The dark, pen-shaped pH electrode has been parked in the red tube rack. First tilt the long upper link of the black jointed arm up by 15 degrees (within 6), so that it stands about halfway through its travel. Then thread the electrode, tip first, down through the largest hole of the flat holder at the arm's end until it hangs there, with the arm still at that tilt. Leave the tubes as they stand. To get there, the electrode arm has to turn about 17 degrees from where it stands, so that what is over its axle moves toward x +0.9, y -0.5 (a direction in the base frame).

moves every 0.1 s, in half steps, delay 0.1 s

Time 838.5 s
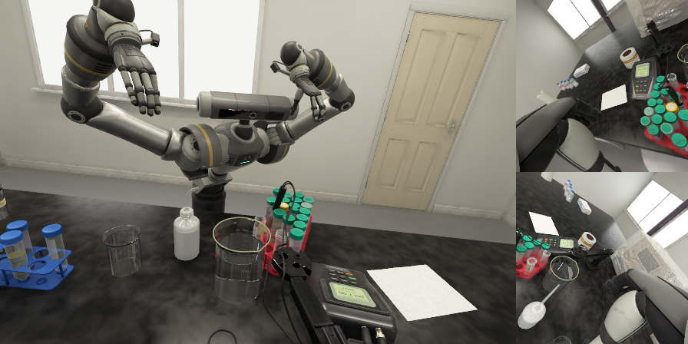C522 R442522383500600500568500426080t513490603i518589604m503590605r489590602l476588586e380535429 L538529453500600500432500574081t513510603i518411604m503411605r489410602l476412586e583519509

hold
R497494503 L497494503
R493480507499500499500e494490497 L495480506499500499500e490482510
R490464510497500497500e487472499 L492462509497500497500e484468518
R490450510497500497500e485452508 L489448512497500497500e480460519
R493442507e489440512 L492442509e479462514
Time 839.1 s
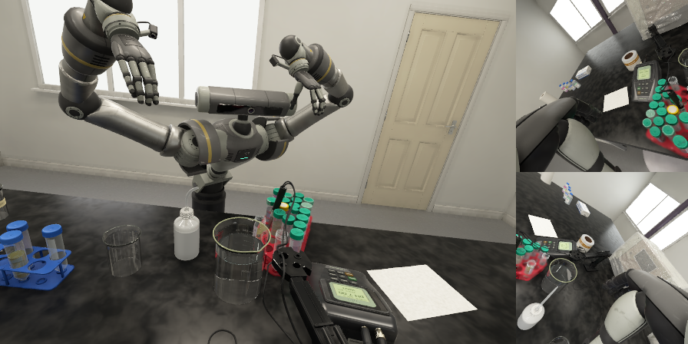C522 R440514385501600498568498426080t513490603i518589604m503590605r489590602l476588586e378529430 L536521455502600498432503573081t513510603i518411604m503411605r489410602l476412586e580512512

R500448500500500500500e492440512 L500448500500500500500e481468509
R503458497e491444513 L504458496e483472509
R500460500e489446515 L501460499e483472512
R499458501e491444513 L499456501e483470512
R501460499e491444513 L500460500e483474512
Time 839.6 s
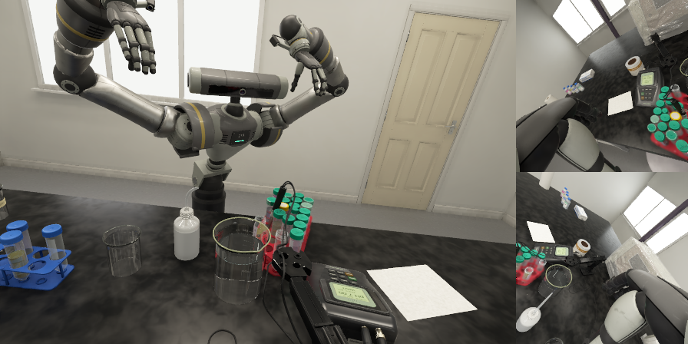C522 R440501386502600498568498426080t513490603i518589604m503590605r489590602l476588586e376513433 L536508455502600498432503574081t513510603i518411604m503411605r489410602l476412586e575504515

R505462494e493442513 L504462496e483476509
R505464494501500501500e495442512 L505466494501500501500e485476508
R505466494e496444510 L505468494e485478508
R507474493501500501500e496450504 L507476493501500501500e488480508
R508488491501500501500e497464500 L508488491501500501500e492488506
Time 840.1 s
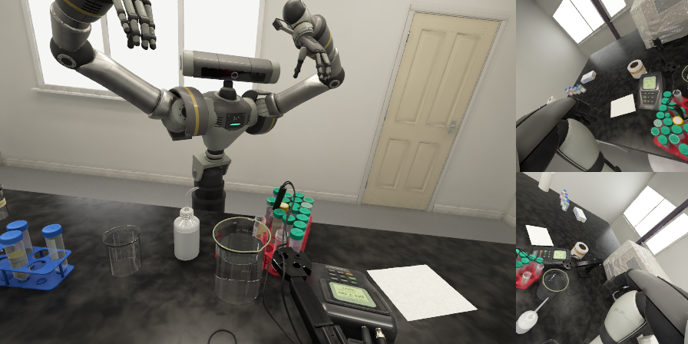C522 R441492384500600499568499426080t513490603i518589604m503590605r489590602l476588586e375497436 L537499454501600499432501574081t513510603i518411604m503411605r489410602l476412586e570498517

R508500491e501486496 L508500491501500501500
R505504494 L505504494
R503500497500500500500
hold
hold
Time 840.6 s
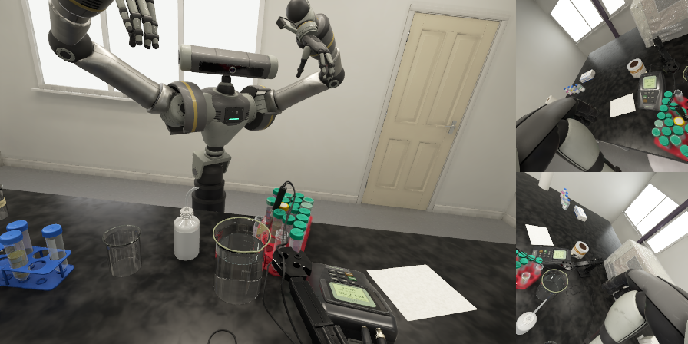C522 R442492383500600500568500426080t513490603i518589604m503590605r489590602l476588586e375496435 L538500452500600500432500574081t513510603i518411604m503411605r489410602l476412586e570498517

R506506497497496500500 L497504500496498502500i500501500m500501500r500501500
R521520486497490500500 L498516493492494506500t500499501m500502500r500502500l500501501e505500513
R533534479494482500500 L498528487486490512500t500495501i500502501r500503500l500502501e507498522
R543544477492476500500 L492534488481486512500t500486503i500507502m500504500r500504500l500503502e512504528
R553554472490472502500 L490544485477484516500t500498501i500504501m500503500r500502500l500501501e514508529
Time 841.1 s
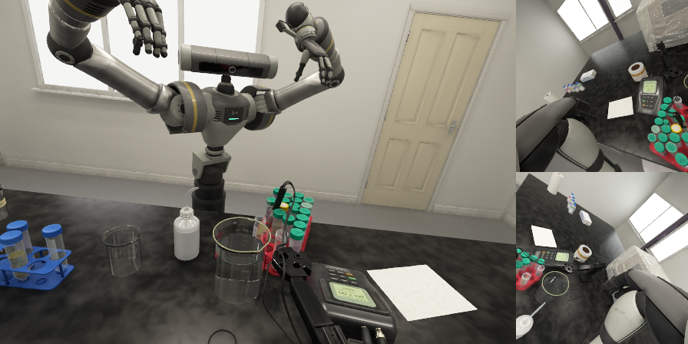C522 R448499379499600496576498435080t513490603i518589604m503590605r489590602l476588586e376499431 L537505450494599490427502568080t513506604i518414605m503413605r490413602l477414587e572498521

R559562465489468503500t500501500 L491550481475482518500t500497501i500504501m500501500r500504500l500503501e517514526
R564566464487466502500m500499500 L493552478472482518500t500486502i500509501m500505501e515518519
R561566464486466501500m500499500r500499500 L492552479472482518500t500500499i500501499m500503500e517530508
R559562465487466499500i500499500 L489550482472482518500t500502499i500501499m500505500r500504500l500501501e517534502
R559564465489466500500l500499500 L489552482474482519500t500506498i500500499m500504500r500505500l500502501
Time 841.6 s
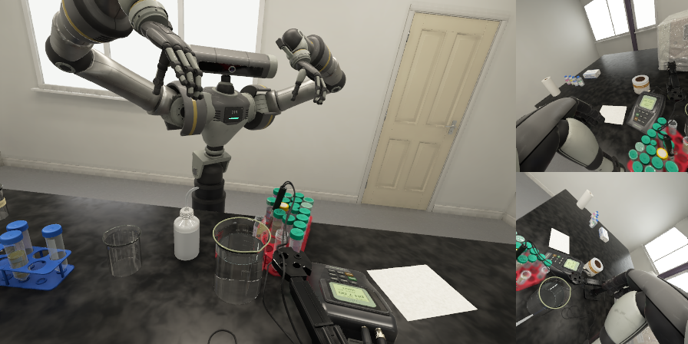C522 R465516369500599484592494462080t513491603i518589604m503589605r489589602l476588586e382502423 L534518444482591464416505554067t513499606i518421606m503418605r490418602l477420590e577505525

R564564464487468502500 L491554481474482519500t500500499i500503500m500505500r500505500
R564564464487468502500t500501501i500499501m500498500r500499500l500499501 L492554479474482519500i500504500m500505500r500505500l500503501
R559564465487466502500t500500501i500500501m500499500r500499500l500499501 L491552481474480517500t500497500i500504500m500504500l500503501
R559564465487466502500t500501501i500499501m500499500r500499500l501498502 L488552481474480517500t500496500i500504500m500504500r500504500l500503501
R561564464487466499500t500501500i499500500r500501500l500501500 L486552479472482518500i500504500m500504500r500504500l499503501
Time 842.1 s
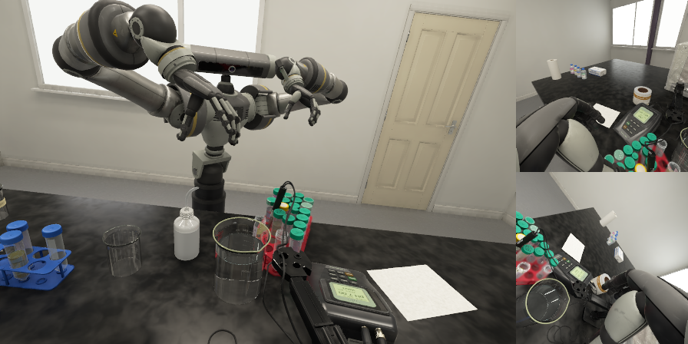C522 R482533359504597474600494493080t513491604i518587605m503588605r490588602l477586587e393503414 L531532438476576439407501538060t513498605i518426605m504425606r490425602l477424591e580515522

R561564464487466499500i500501500r500501500l500501499 L489554479474482519500t500497500i500504500m500505500r500504500l500504501e506540479
R561564464487466502500t500499500i500501500 L489554479474482519500t500497500i500504500m500504500r500504500l500504500e502540474
R561564464487466502500r500499500 L488554481472482518500t500497500i500504500m500504500r500504500l500504500e500550467
R561566464487466502500l500499501 L489554479472482518500t500496500i500504500m500504500r500504500l500503500e497568462
R559564462487468502500 L488554478475482518500t500495500i500504500m500505500r500504500l500504500e494588456
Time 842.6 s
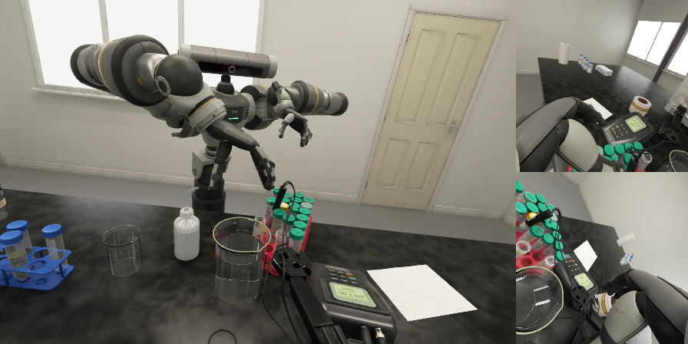C522 R499551349513593467597496526080t513491604i517588605m503588605r490588602l476587586e410509403 L528546432476554419403492523049t513493605i518432605m504432606r490431602l477430592e581529514

R555558467489470500500l500499501 L488554478474482519500i500504500r500504500l500504500e487598458
R547552473489472500500i500499500l500501500 L486554479472482518500t500496500i500504500m500504500r500504500l500504500e483604462
R536538479492480500500 L488560475474482517500t500496500i500503500m500503500r500504500l500503500e473610467
R524524486494488500500 L487564469478484515500t500496500i500502500e465618476
R511510494497494500500 L489566468486490509500t500495500e463614487
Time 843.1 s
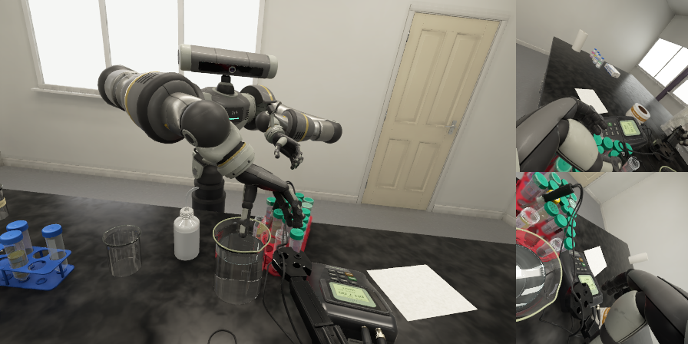C522 R510563342520591463589500546080t513491604i517587605m503588605r490588602l477586587e425517398 L525561424484530406403480510037t513487605i518437606m504437606r490437602l477435592e575557505

L492562468493494505500t500492499i500505499m500503499e465598497
L496550472t501485497i500509499m500505499e469576501
L496534478t500499500i500501500m500501500e478554504
L500518489i500496500m500498500e489530503
L500506497t499507501
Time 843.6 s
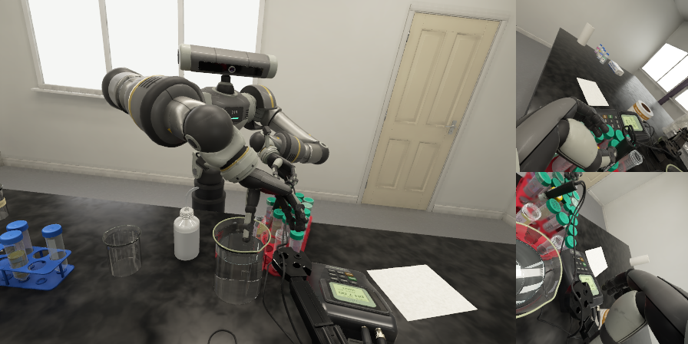C522 R511563342520591463588500547080t513491604i517587605m503588605r490588602l477586587e426517398 L523573418486527405403478508027t513480604i518441605m504440605r490438602l477435592e568576505

Li500497500
hold
R500502500
R510508501
R523518505
R541532508
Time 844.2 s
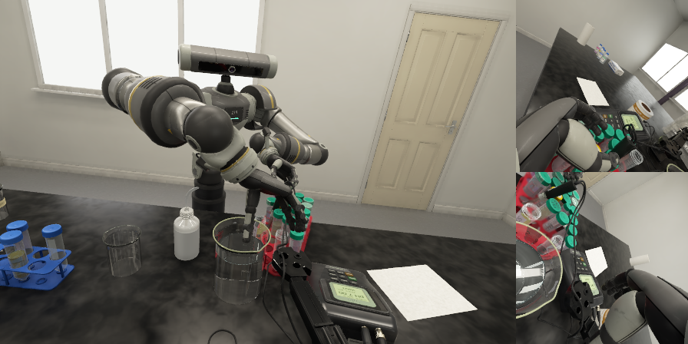C522 R512564342520591463588500547080t513491604i517587605m503588605r490588602l477586587e428518398 L523573418486527405403478508033t512483604i518438605m504438605r490438602l477435592e568576505

R553542511
R546550510
R533550506
R519542504
R507532501
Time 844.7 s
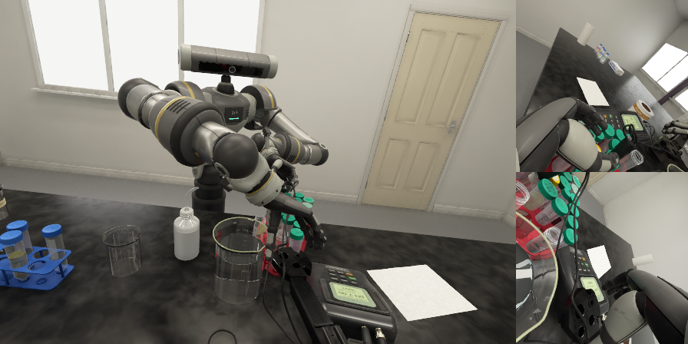C522 R523576344520591463588500547080t513491604i517587605m503588605r490588602l477586587e436524396 L523573418486527405403478508033t512483604i518438605m504438605r490438602l477435592e568576505

R500518500
hold
hold
Rt500504501i500496501m500498500r500499500l500498501
Rt500508501i500492501m500495500r500495500l500495502
R500500500t500510500i500490500m500492500r500492500l500493503
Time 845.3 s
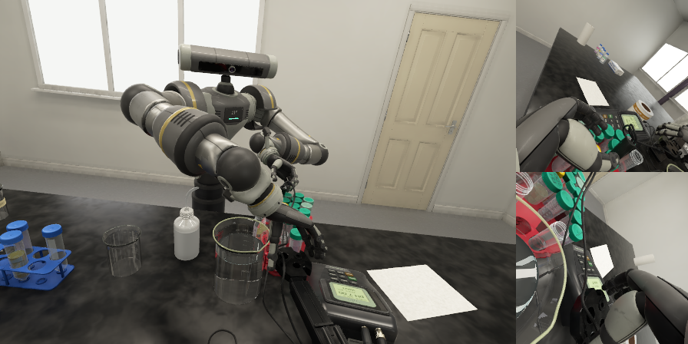C522 R523580344520591462588500547080t513493604i517585605m503586605r490587602l477584588e436525396 L524573418486527405403478508033t512483604i518438605m504438605r490438602l477435592e568576505

Rt500510500i500494500m500490500r500490500
Rt500504500i500497500m500495500r500495500l500497501
Rt500499500i500501500m500495500r500495500
Rt500509500i500495500m500499500r500495500l499499500
Rt501526499i500487501m500495500
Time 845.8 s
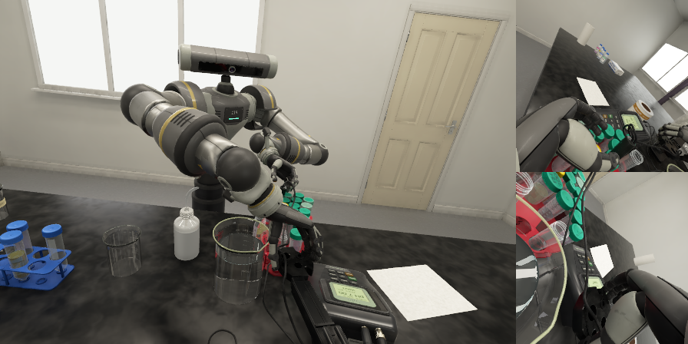C522 R523580344520591463588500547064t513500604i517578605m503576605r490575602l478573592e436525396 L524573418486527405403478508033t512483604i518438605m504438605r490438602l477435592e568576505

Rt502540493i500479499m500491499
Rt503541492i500476499m500489499
Ri499475498m500487499r500499500
Rt502536493i499476498r500498500l500502499
R501498501t502534494i499477499m501488499
R500486500t502532495i500479499m501489499
R499472501t502530495i500480499m501490498
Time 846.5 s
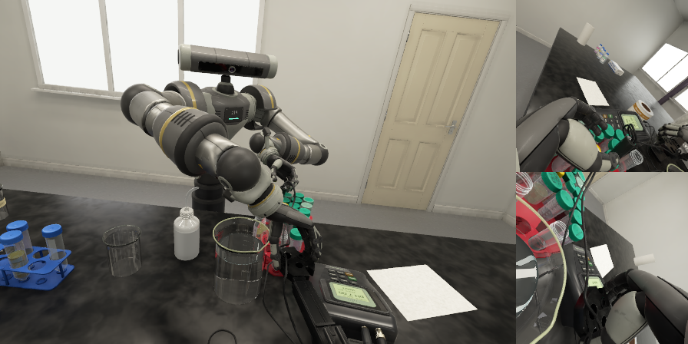C522 R523579344520591463589500546060t513504605i517578605m503576605r490571602l478570593e436524396 L524573418486527405403478508033t512483604i518438605m504438605r490438602l477435592e568576505

R499460501t501529496i500481499m500491499
R500456500t500528496
R501456499t500527496
R501456496t500526497i500483500m501492499
R501460496t500525497
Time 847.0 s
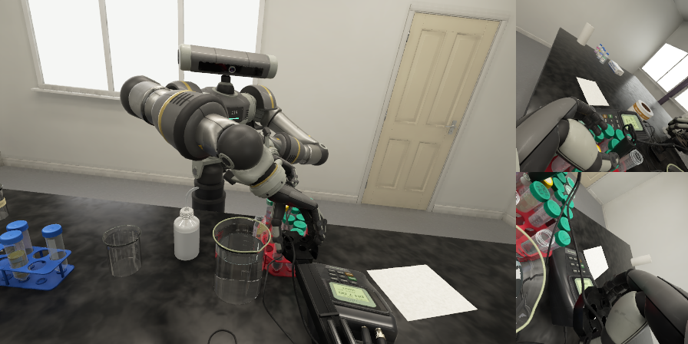C522 R523568344520591463589500547061t513503605i518578605m503576605r490571602l478570593e436520397 L524573418486527405403478508033t512483604i518438605m504438605r490438602l477435592e568576505

R503466494t500518499i500488501m500494500l499502499
R501480496t500506500i500496500m500498500l500501500
Rt500499500i499500500m499500500
Rm500501500r500501500
Ri500501500r500502500
Rt499500500i500501500m500501500l500501500
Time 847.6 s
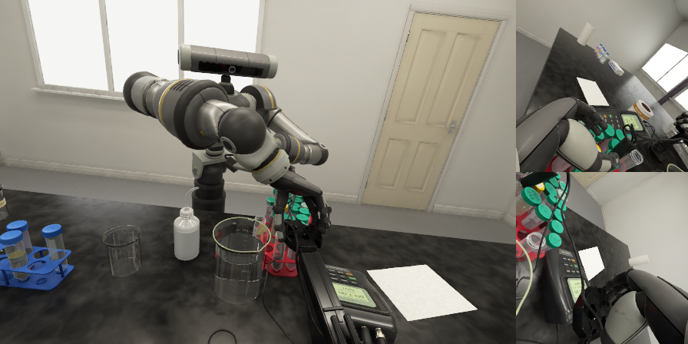C522 R523563343520591463588500547065t513501604i518580605m503578605r490573602l478571593e437518398 L524573418486527405403478508033t512483604i518438605m504438605r490438602l477435592e568576505

Rt500498500i500503500m500503500r500504500l500503499
Rt500493500i500507500m500506500r500509500l500509497
Rt500491500i500507500m500509500r500511500l500510496
Rm500506500r500509500
Ri500499500r500506500l499507497
hold
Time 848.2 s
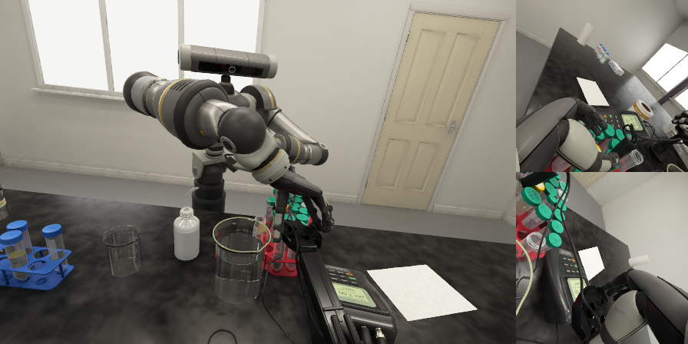C522 R523563343520591462588500547080t513492604i518586605m503586606r490585602l478580590e437518398 L524573418486527405403478508033t512483604i518438605m504438605r490438602l477435592e568576505

R500498500l499506497
R500486500
R499468499
R491452495l499502499
R478448485
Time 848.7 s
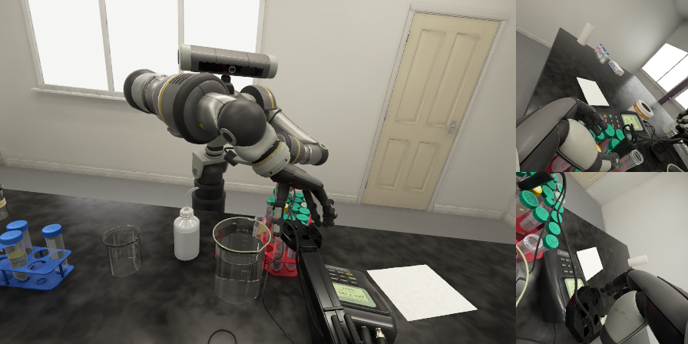C522 R522557343520591462588500547080t513492604i517583606m503586606r490586603l477584588e438516398 L524573418486527405403478508033t512483604i518438605m504438605r490438602l477435592e568576505

R452466464
R427488443
R418500438
R426502445
R447500460
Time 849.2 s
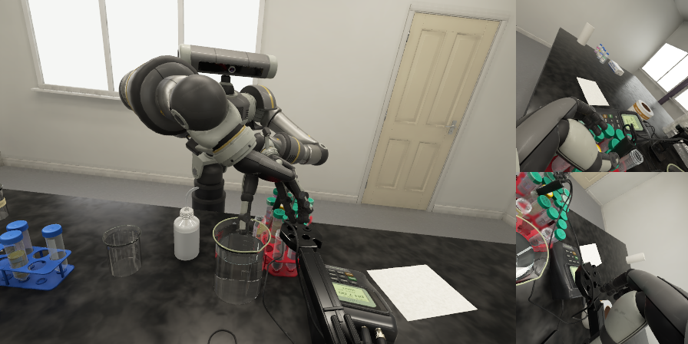C522 R505553330520591463588500547080t513492604i517583606m503586606r490586602l476585587e435519398 L524573418486527405403478508033t512483604i518438605m504438605r490438602l477435592e568576505

R465500473
R482500487
hold
hold
L500500500
L500502497
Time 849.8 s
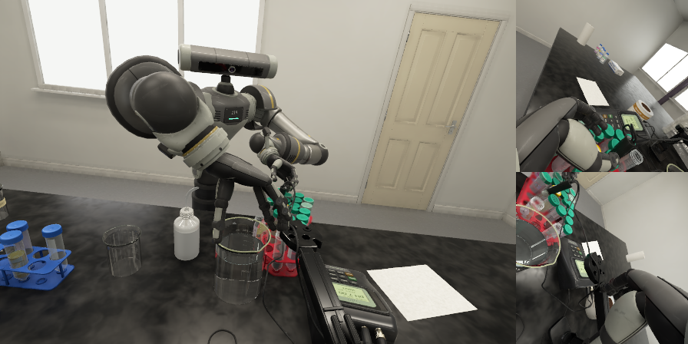C522 R500553326520591463588500547080t513492604i517583606m503586606r490586602l476585587e437520397 L523572418486527405403478508033t512483604i518438605m504438605r490438602l477435592e568576505

L498504487e489514498
L495508476500500497500e477530492
L492512468e470536488
L492512465500500497500e468536487
L493510466498500496500e467534489
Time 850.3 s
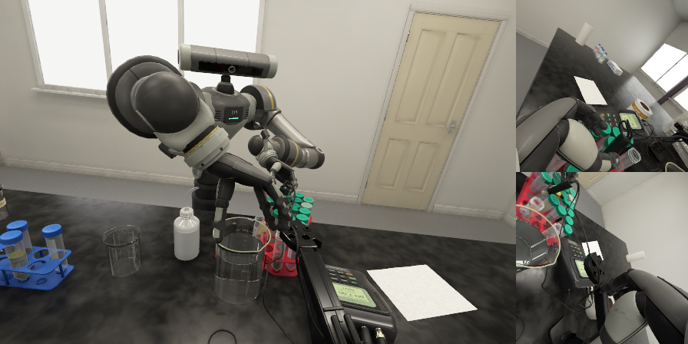C522 R500553326520591463588500547080t513492604i517583606m503586606r490586602l476585587e437520397 L522574412486528405402480508033t512483604i518438605m504438605r490438602l477435592e562583503

L493510472e470530491
L497506483e481518496
Le493506499
hold
Lt500498500i500501500m500501500r500502500l499501500
